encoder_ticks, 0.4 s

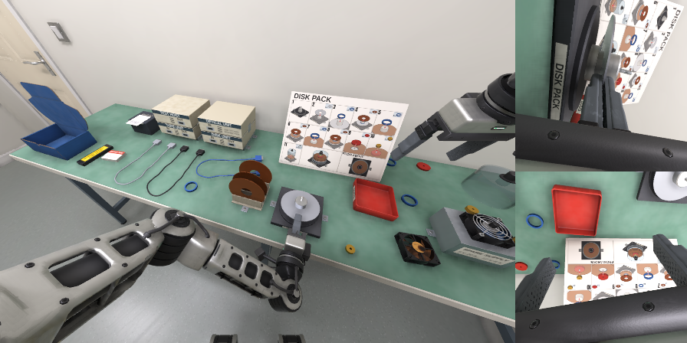R joints 97 82 -78 121 -90 92 -141, 395 -350 307, 30 0 -96, 0 100 0, 110. L joints 49 -6 -125 80 -36 -90 29, 390 -126 46, 95 -31 -8, 8 -3 100, 1. Torso joints 464. Base. Head 0 46. Camera 121 0 536, 70 0 -72, 0 -100 0
3150,2982,1157,3421,1021,3093,438,110,2605,1981,629,2962,1636,1029,2374,1,464,0,0,2048,2048,2568

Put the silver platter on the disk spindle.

3151,2982,1158,3421,1021,3094,438,110,2589,1988,643,2956,1618,1041,2366,0,463,0,0,2048,2048,2567
